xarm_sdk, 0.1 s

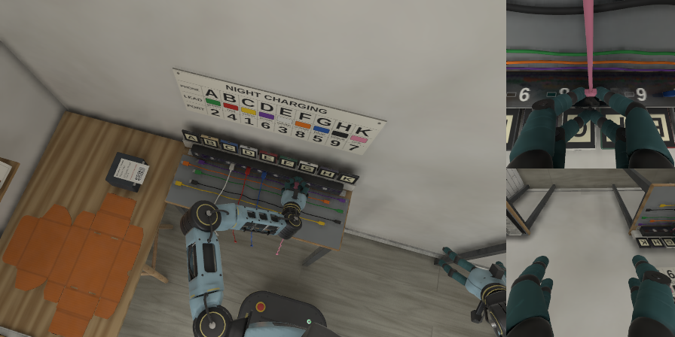R 389 -350 1230, 57 0 -82, 0 100 0, 112, tips 19 -66 131, 19 66 131, -19 66 131, -19 -66 131. L 585 119 908, 84 2 -55, -2 100 1, 9, tips 19 13 130, 19 -13 130, -19 -5 130, -19 5 130. Base. Camera 150 156 2227, 32 9 -94, 27 -96 0
right.set_servo_cartesian([388.9, -350.1, 1229.6, 179.9, 34.9, 179.9])
right.set_gripper_position(850)
right.move_thumb(18.6, -65.9, 131.1)
right.move_index(18.6, 65.8, 131.2)
right.move_middle(-18.6, 65.8, 131.2)
right.move_ring(-18.6, -65.8, 131.2)
left.set_servo_cartesian([584.7, 119.2, 908.2, 178.8, 57.0, 179.9])
left.set_gripper_position(69)
left.move_thumb(19.5, 12.5, 130.3)
left.move_index(18.6, -12.7, 129.9)
left.move_middle(-18.6, -5.0, 129.8)
left.move_ring(-18.6, 4.6, 129.7)
base.move(0.0, 0.0, 0.0)

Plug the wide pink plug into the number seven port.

right.set_servo_cartesian([389.9, -350.1, 1229.3, 179.9, 34.8, 179.9])
right.move_thumb(18.6, -65.8, 131.2)
right.move_index(18.6, 65.7, 131.2)
right.move_middle(-18.6, 65.7, 131.2)
right.move_ring(-18.6, -65.7, 131.2)
left.set_servo_cartesian([593.5, 119.9, 908.5, 178.9, 57.4, 180.0])
left.set_gripper_position(0)
left.move_thumb(18.8, -10.9, 117.7)
left.move_index(18.6, 21.3, 107.9)
left.move_middle(-18.6, 25.9, 106.9)
left.move_ring(-18.6, -26.1, 106.7)
base.move(0.1, 0.0, 0.0)
